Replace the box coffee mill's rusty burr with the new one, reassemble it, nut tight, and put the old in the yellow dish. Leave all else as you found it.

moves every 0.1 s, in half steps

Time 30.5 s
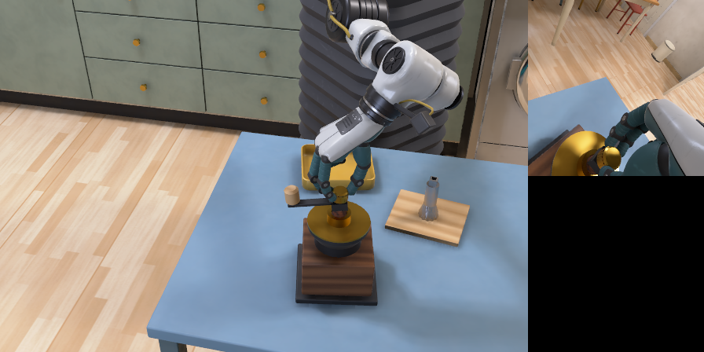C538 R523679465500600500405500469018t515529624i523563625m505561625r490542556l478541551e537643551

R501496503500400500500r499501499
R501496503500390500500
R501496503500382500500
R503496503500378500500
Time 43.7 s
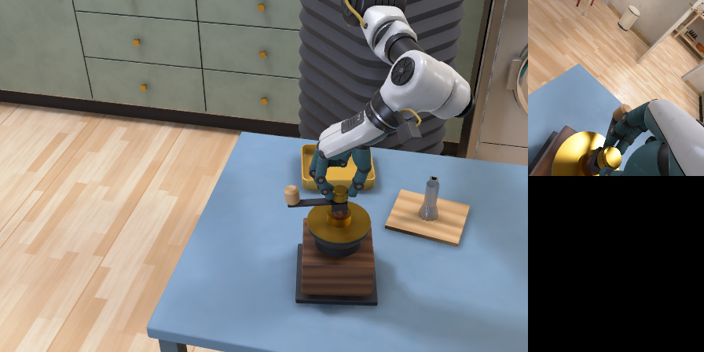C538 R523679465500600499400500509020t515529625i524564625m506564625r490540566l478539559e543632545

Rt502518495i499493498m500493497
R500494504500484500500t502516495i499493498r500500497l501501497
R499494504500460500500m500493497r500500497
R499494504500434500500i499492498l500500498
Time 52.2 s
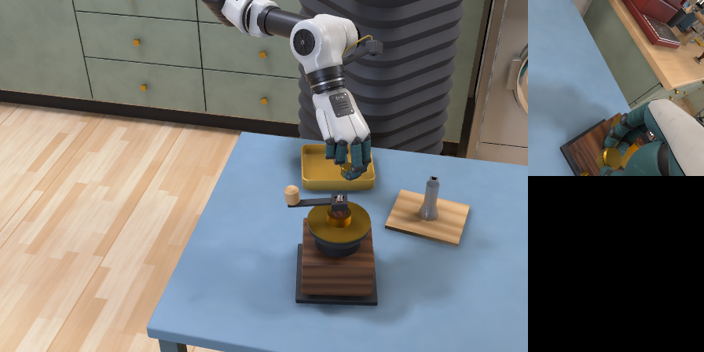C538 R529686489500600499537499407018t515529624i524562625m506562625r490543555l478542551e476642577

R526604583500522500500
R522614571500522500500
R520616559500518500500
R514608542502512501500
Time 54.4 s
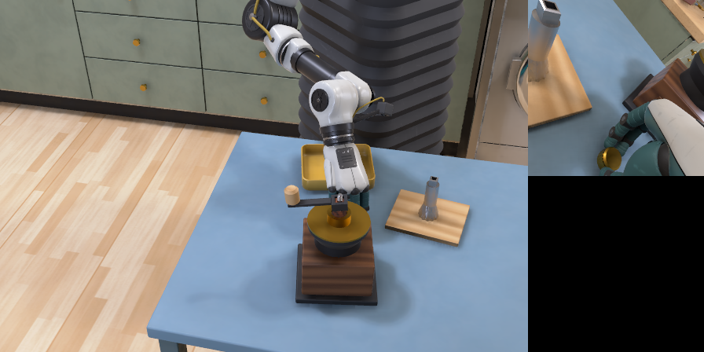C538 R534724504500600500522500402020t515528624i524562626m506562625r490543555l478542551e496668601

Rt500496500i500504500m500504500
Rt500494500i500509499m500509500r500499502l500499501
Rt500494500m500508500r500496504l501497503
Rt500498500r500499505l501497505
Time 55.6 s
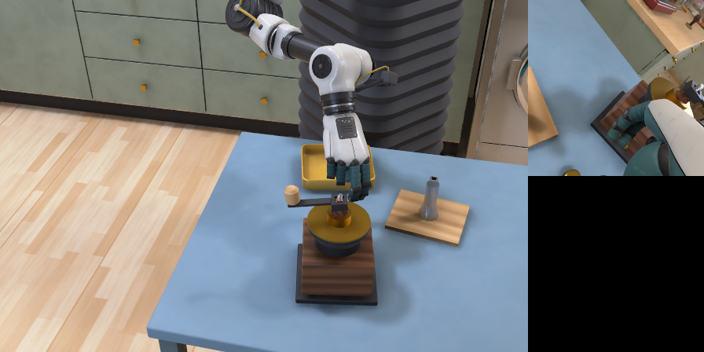C538 R532701498500600499516499401041t515519624i524574625m506575625r490541565l479539560e487659591

R479374417500522500500
R478380408500522500500
R476390403500522500500
R476408407500520500500
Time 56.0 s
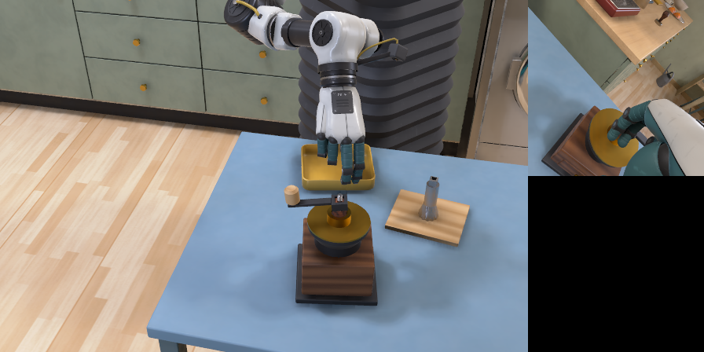C538 R527678480500600499501499400041t515519624i524574625m506575625r490540566l479539560e490651573

R479432417500516500500
R484464438499510502500
R489494461
R496510483499502502500
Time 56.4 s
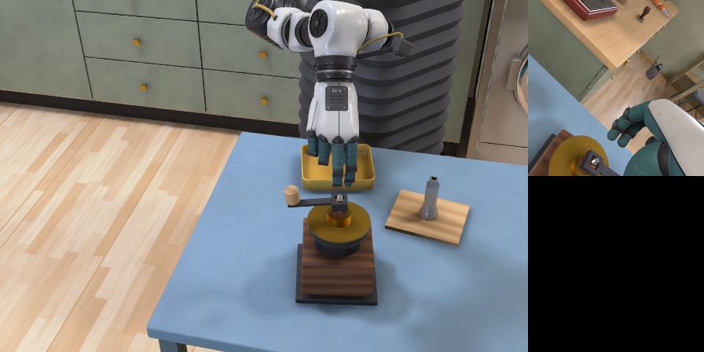C538 R523670466500600500493500400041t515519624i524574625m506575625r490540566l479539560e500648563

hold
hold
hold
hold
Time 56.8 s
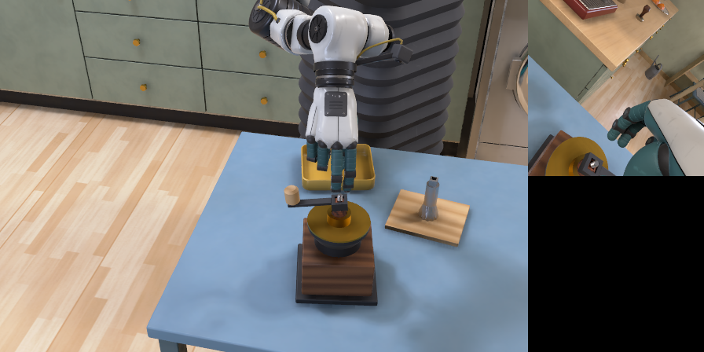C538 R523671465500600500493500400041t515519624i524574625m506575625r490540566l479539560e501649563

hold
hold
R500496504
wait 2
R501496503
hold
R501498503
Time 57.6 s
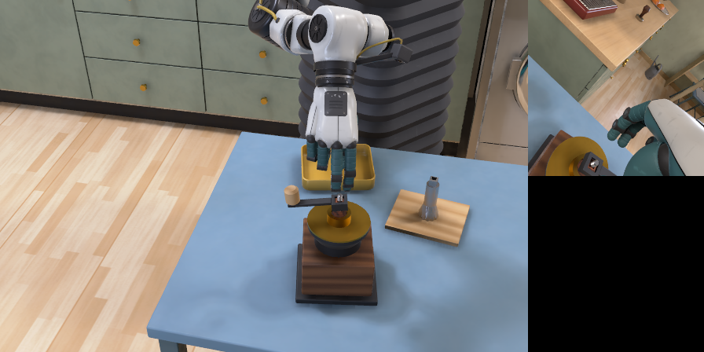C538 R523671465500600500493500400041t515519624i524574625m506575625r490540566l479539560e501649563

R499512502498500493500
R497528501499500487500
R497540501498500489500
R499542502498500493500
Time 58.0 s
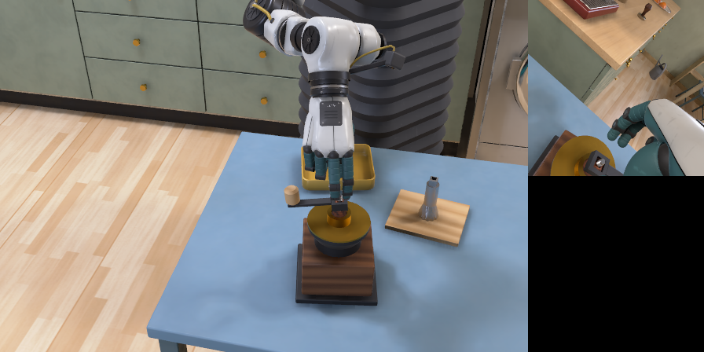C538 R523676465506600499493500400041t515519624i524574625m506575625r490540566l479539560e498649565

R501538503
R501528503t500505500i500496500m500495500
R501518503
R501512503i500496500m500495500
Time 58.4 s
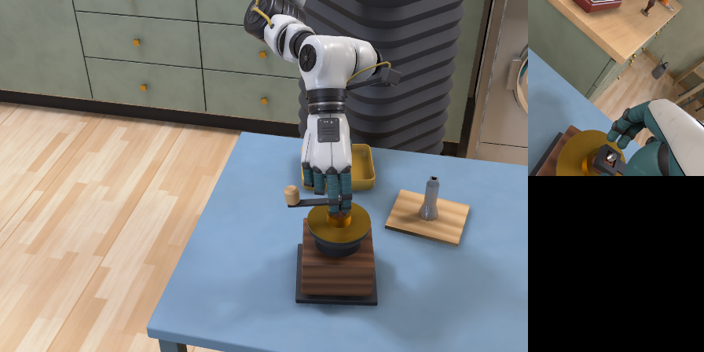C538 R523683465507600499493499400034t515523624i524571625m506571625r490540566l479539560e499651567

Rt500503500i500496500m500495500
Rt500503500i500496500m500495500
Rt500503500i500496500m500495500
Rt500504500i500496500m500495500
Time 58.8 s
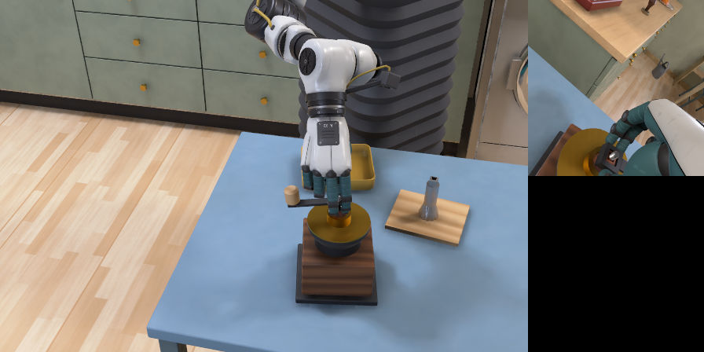C538 R523684465507600499493499400026t515526624i524567625m506566625r490540566l479539560e499652567

Rt500504500i500496500m501500500
Rt500499500i500498500
Rt501508498i499497499m500495498r500500499l500500499
Rt502518495i498492498m499489496r500500497l500500497
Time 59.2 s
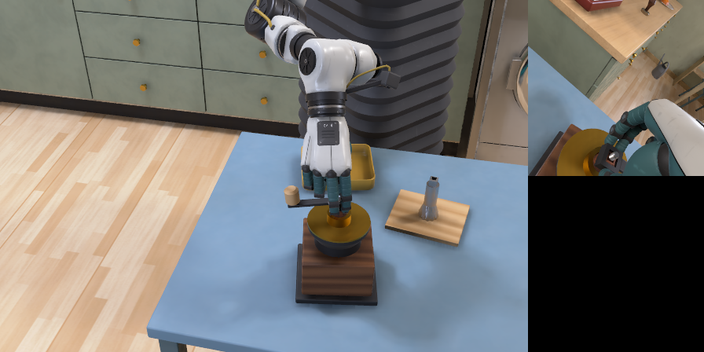C538 R523684465507600499493499400024t515527624i524565625m507566625r490540566l479539560e499652567

Rt503526491i498489496m499487494
Rt502524492i498489496m499488495r500500497l501500497
Rt502524492i498488496m499487495r500500497l501501497
R501484503
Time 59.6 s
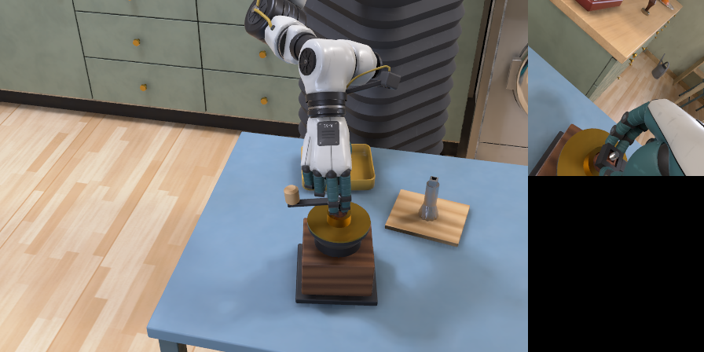C538 R523684465507600499493499400021t515529624i523564625m506564625r490540562l479539556e499652567

R501462503m500487495r500500497l500500498
R500442504l500500498
R500436511r500501497l500500498
R497452529502504501500
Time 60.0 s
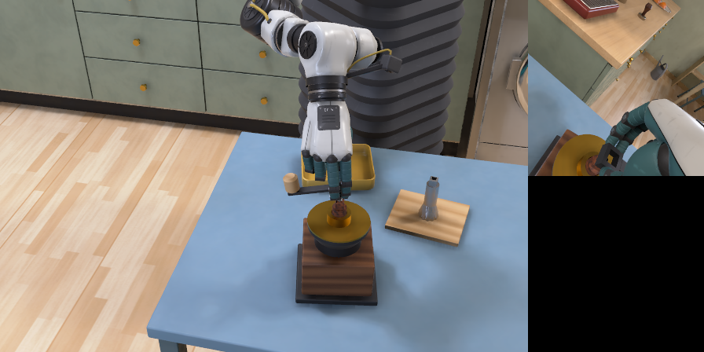C538 R523675466507600499493499400021t515529624i523564625m506564625r491540559l479540553e496649565

R495482556502510501500l500501498
R491520583501518503500r499501499
R490554603500524504500
R489580610500528504500
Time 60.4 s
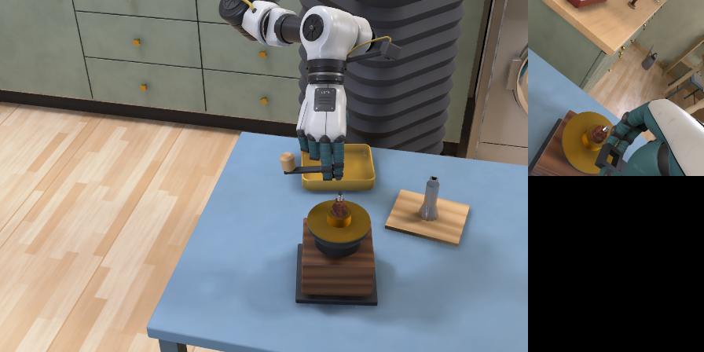C538 R521678480505600498482499402021t515529624i523564625m506564625r490542557l479541551e485648575

R491598606501532503500r500501499l500501500
R492610593503532503500
R492618581503528503500
R494622564503524503500
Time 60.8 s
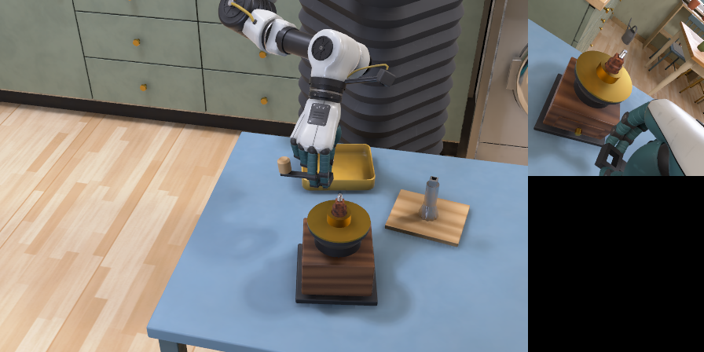C538 R519699499503600498462499408021t515529624i523564625m506564625r490542556l478542551e486659592

R496618548501518503500
R499600530501510503500
R500576515t501524492
R500548504
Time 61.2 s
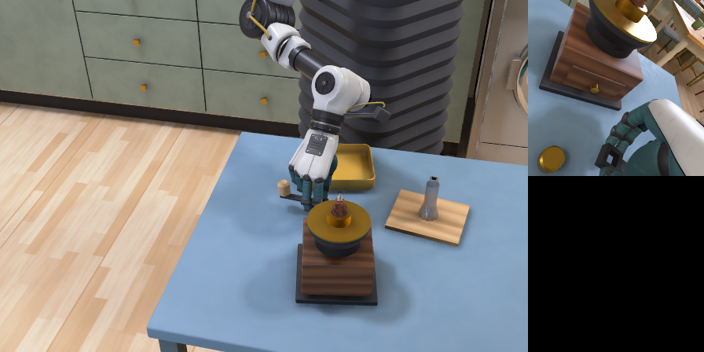C538 R518720506502600499454500411021t515529624i523564625m506564625r490542556l478542551e495667602

R502528501500502500500
R502512501
R502504501
hold
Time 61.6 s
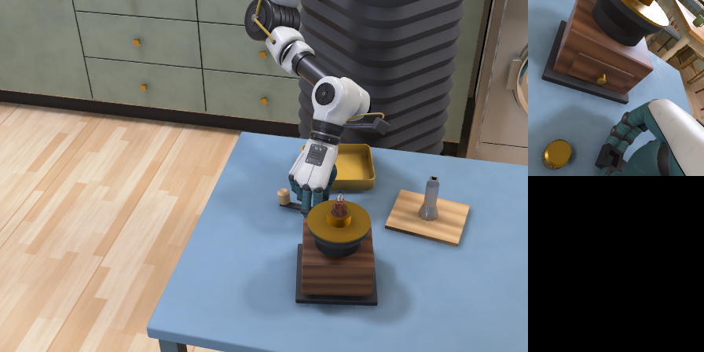C538 R518724506502600499453500412020t514529624i523564625m506564625r490542556l478542551e498669603

hold
Rt501519494i500492498m500490496
Rt500506499i500497500m500497499
Rt500499500i500501500m500501500
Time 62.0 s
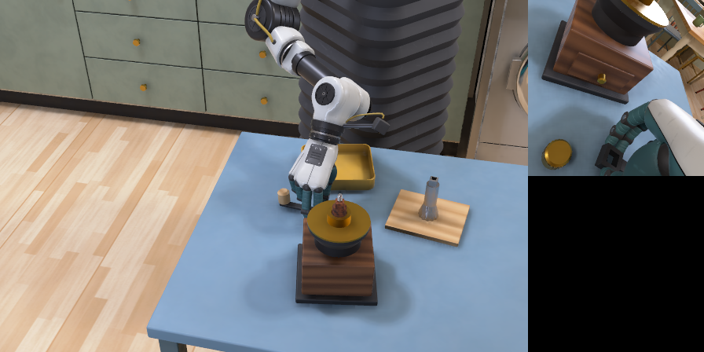C538 R518724506502600499453500412021t514528624i524564625m507564625r490542556l478542551e498669603

Rt500497500i499503500m500503500
Rt500496500i499505500m500505500
Rt500494500i500507500m500507500r500499502l501498502
Rt501496500i501504500m500505500r500498506l500499503
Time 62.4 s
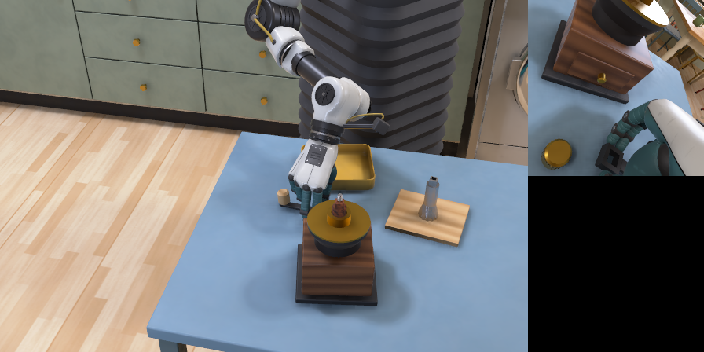C538 R518724506502600499453500412032t514523624i523570625m507570626r490542557l478541552e498669603

Rm500502500r500500505l500498505
R502492501t501495500i501505500m500505500r500499503l500500504
R502474501t500491500i500510500m500509500r500500502l500500502
R503452499r500500502l500500502
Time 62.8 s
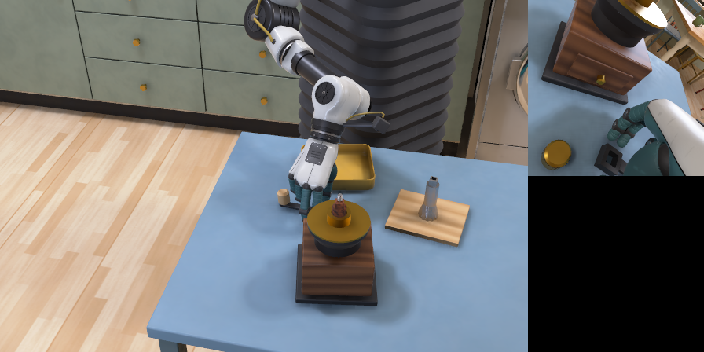C538 R518723506502600499453500412044t515517624i524576625m507577626r490541562l478540557e497668603

R503420486500498500500r500500502
R505394472500496500500r500500502
R508376447499492502500r500500502l501500501
R512374432501490503500r500500502
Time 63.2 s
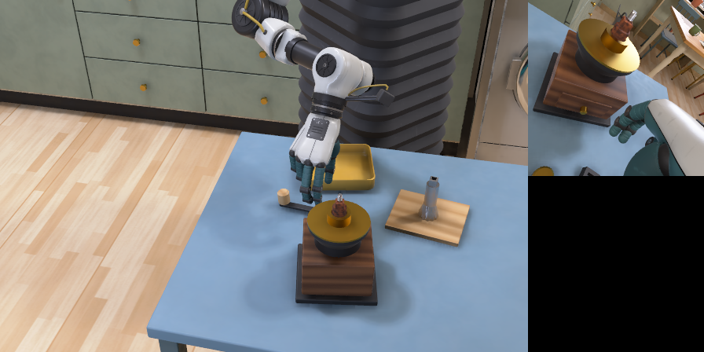C538 R519704500502600498456499410054t515513624i524581625m507581626r490541565l478540558e490663595

R515378418501488503500
R514382409502486501500r500499501l500499501
R514390403502486501500
R515400401501486503500
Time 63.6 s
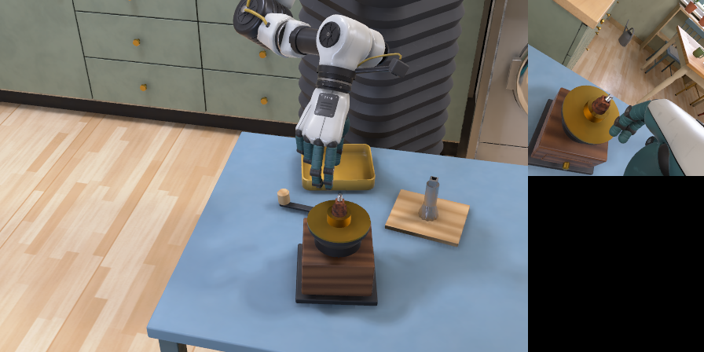C538 R521682483501600500464500407054t515512624i524581625m507581626r490540566l479539559e494656576

R515422407499490502500
R513450423499492502500
R509482450
R504506474
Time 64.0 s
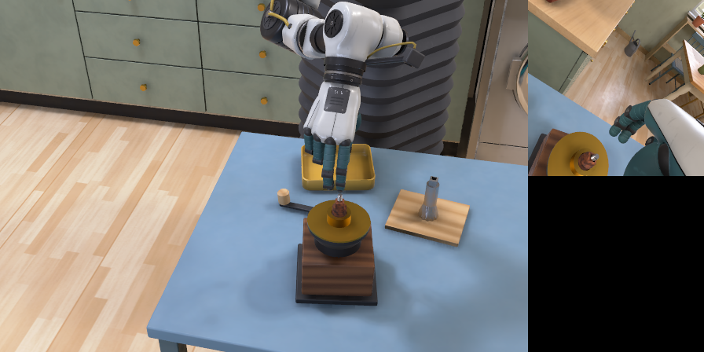C538 R523671466500600501470501405054t515512624i524581625m507581626r490540566l478539560e507651562

R501512492
hold
hold
R501514503
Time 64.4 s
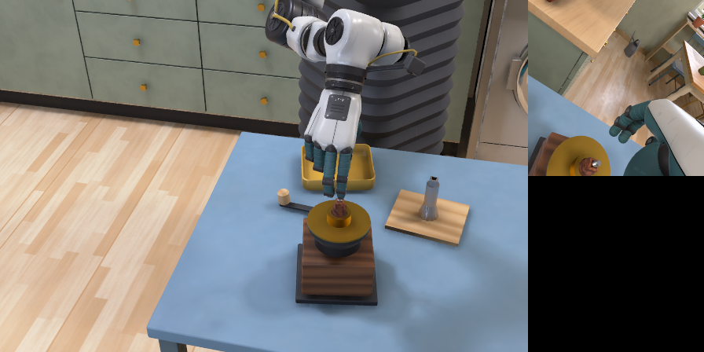C538 R523673465500600500470500405054t515512624i524581625m507581626r490540566l478539560e509652562

R501532503
R501546503
R501544503
R501546503
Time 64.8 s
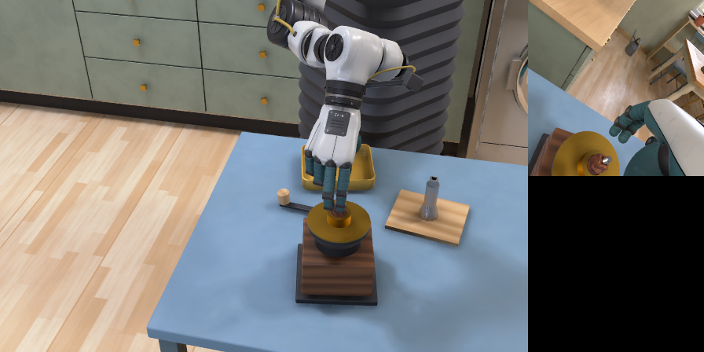C538 R523681465500600500470500405054t515512624i524581625m507581626r490540566l478539560e510654564

R501544503
R501536503
R501526503t500505500i500495500m500495500
R501516503
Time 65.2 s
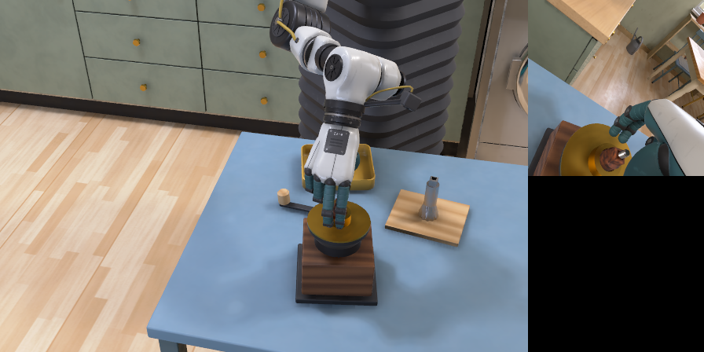C538 R523689465500600500470500405052t515513624i524580625m507580626r490540566l478539560e511656566

R501510503t500505500i500495500m500494500
Rt500504500i500495500m500494500
R501500503t500504500i500495500m500494500
Rt500504500i500495500m500494500
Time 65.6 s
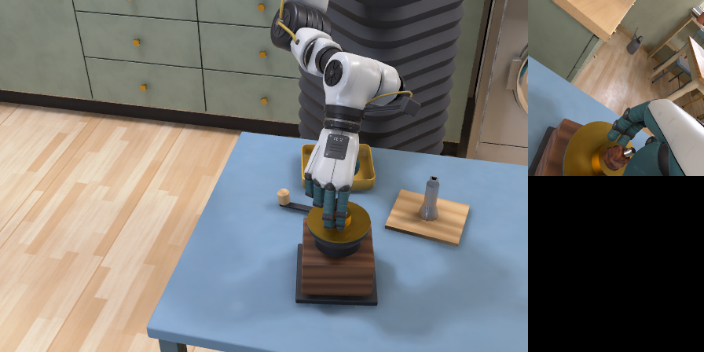C538 R523691465500600500470500405038t515519624i524573625m507572626r490540566l478539560e512656566

Rt500504500i500496500m500494500
Rt500499500i500496500m500500499
Ri500495500
Rt500505499i500499500m500496499
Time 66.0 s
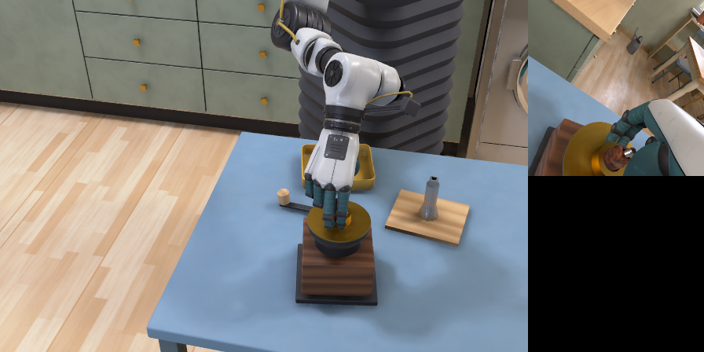C538 R523691465500600500470500405036t515519624i524569626m507571625r490540566l478539560e512656566

Rt501514498i499497499m499492499r500500498l501501498
Rt501515498i499496499r500500497
Rt501516497i499495499m500492498r500500497l501500497
Rt501516497i500494499m500491497r500500497l500500497
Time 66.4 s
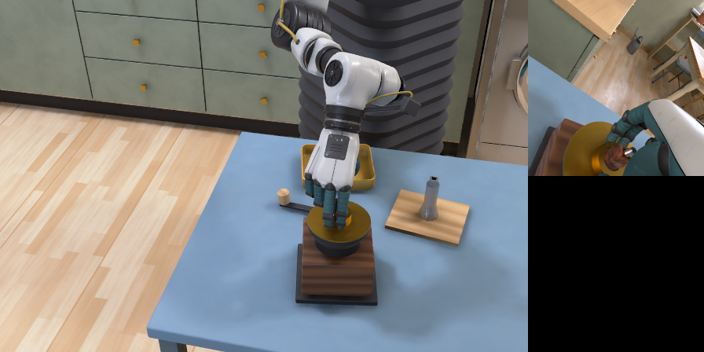C538 R523691465500600500470500405033t515521624i523569625m506569626r490540563l479539557e512656566

R499486502r500500497
R499466502r500500497l500500498
R501442503i499494498r500500497l501501498
R501426503
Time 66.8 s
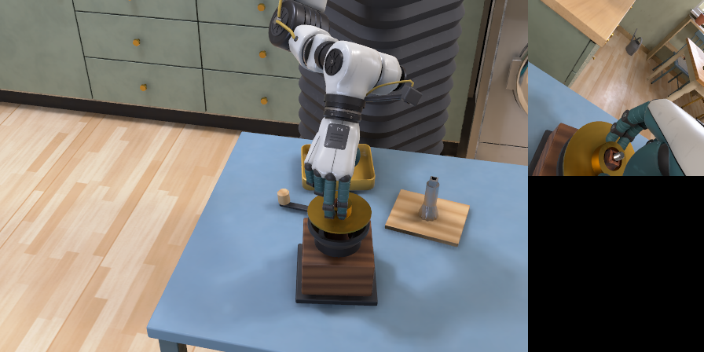C538 R523684465500600500470500405033t515521625i524569625m506569626r490540560l479540554e511655565

R500420504t501517496i499493498m500490496r500501497l500501498
R499424504t501520495i499492498m500489496l500500498
R483436504500498500500t501522494i498491498m500488496l500501498
R457452505500496500500r499501499l500501499
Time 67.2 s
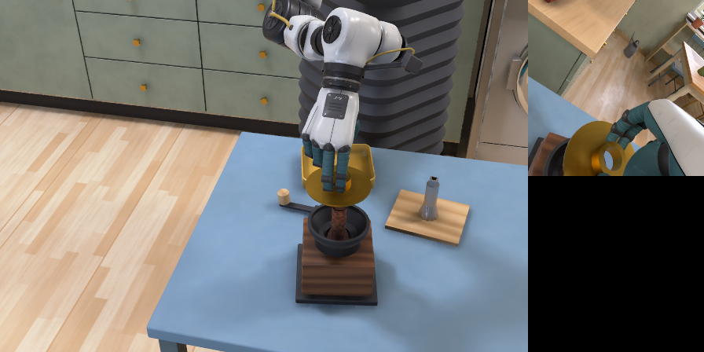C538 R521671465500600500470500405032t515522624i524569625m506569626r491541557l479541551e508651562

R424476509500494500500
R391500511500492500500r500501499
R375526511501490498500
R377552512501488498500
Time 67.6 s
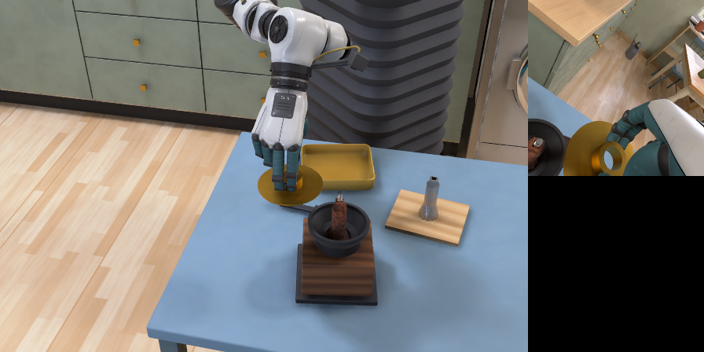C538 R500673467500600500476500403032t515522624i523569625m506569626r490542556l478542551e485641566

R392578512500486500500r499502499
R413600509498488499500
R433618506498490499500
R451630504500492500500
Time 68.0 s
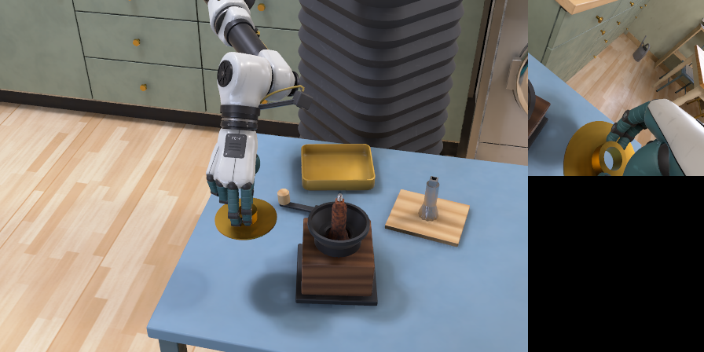C538 R483694468500600500484500401032t515522624i523569625m506569626r490543556l478542551e475637573

R468630505499494502500
R485616505499496502500
R496594505
R503566503
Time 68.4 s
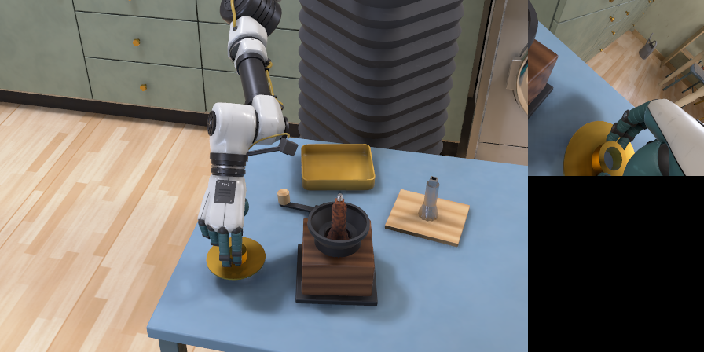C538 R478716468500600500486500401032t515522624i523569625m506569626r490543556l478542551e487648572

R506542502
R506524502
R504512501
hold
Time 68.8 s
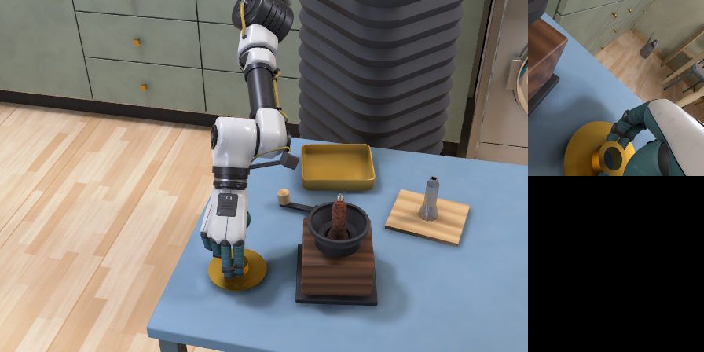C538 R479722468500600500486500401032t515522624i523569625m506569626r490543556l478542551e493650569

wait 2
R502498505t500511498i500495499m500493498
Rt500499500i500499500m500499500
Rt500498500i500502500m500502500
Rt500496500i499505500m500504500
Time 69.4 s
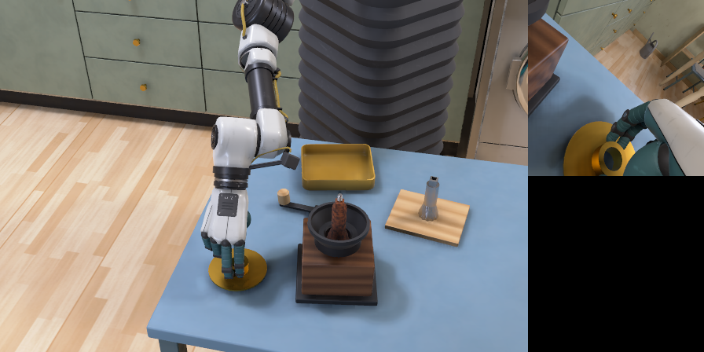C538 R479722468500600500486500401036t515520624i524571625m506571626r490543556l478542551e493650569

Rt500493500i500509500m500510500r500499502l500499502
Rt500495500m500509499r501497503l500498504
Rt500498500m500504499r500499505l500499503
Ri500501500r500499503l501499505
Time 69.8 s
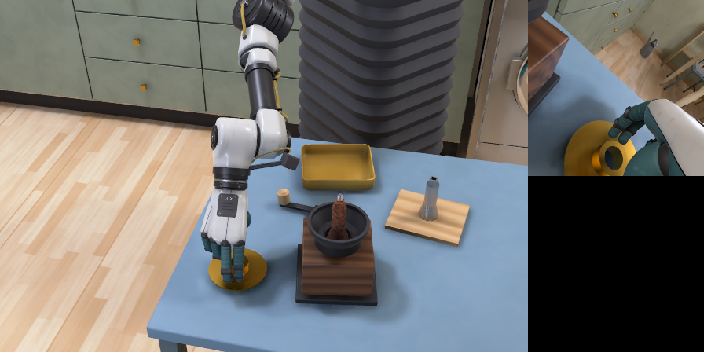C538 R479722468500600500486500401049t515515624i524578625m506579625r490541560l478540555e493650569

R501482503m500499500r500501504
R499464502r500500504l501499504
R510438502l500500502
R530416501r500500502
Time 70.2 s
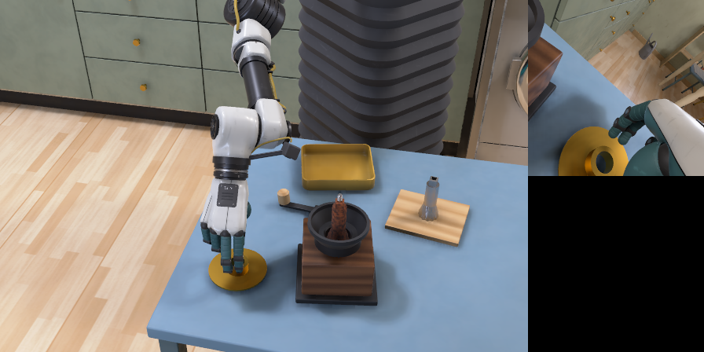C538 R480714468500600500486500401049t515515625i524578625m506579625r490541564l479539559e489649571

R554398500t500505500i500495500m500495500r500499502
R576390498
R592388495t500505500i500495500m500495500
R601392494501498498500t500506499m500498500
